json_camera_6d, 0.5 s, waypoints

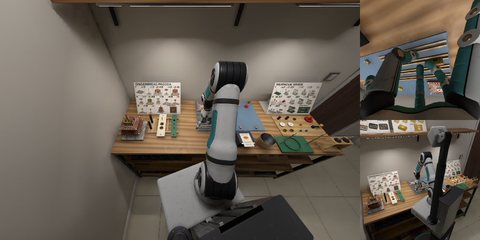R 230 13 991, 17 65 74, -27 -70 67, 21, tips 0 -18 146, 111 -36 131, 11 15 147, -11 15 147, -112 -37 129. Base. Camera 1761, 0 -62 -78
{"arm": {"position": [0.230, 0.013, 0.991], "rotation": [-0.948, 0.315, -0.051, -0.267, -0.695, 0.668], "gripper": 0.021, "thumb": [0.000, -0.018, 0.146], "index": [0.111, -0.036, 0.131], "middle": [0.011, 0.015, 0.147], "ring": [-0.011, 0.015, 0.147], "little": [-0.112, -0.037, 0.129]}, "base": [0.000, 0.000, 0.000]}

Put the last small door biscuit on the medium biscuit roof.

{"arm": {"position": [0.297, 0.016, 1.017], "rotation": [-0.982, 0.124, 0.143, 0.008, -0.727, 0.687], "gripper": 0.021, "thumb": [0.000, -0.018, 0.146], "index": [0.113, -0.036, 0.129], "middle": [0.011, 0.015, 0.147], "ring": [-0.011, 0.015, 0.147], "little": [-0.112, -0.036, 0.130]}, "base": [0.000, 0.000, 0.000]}
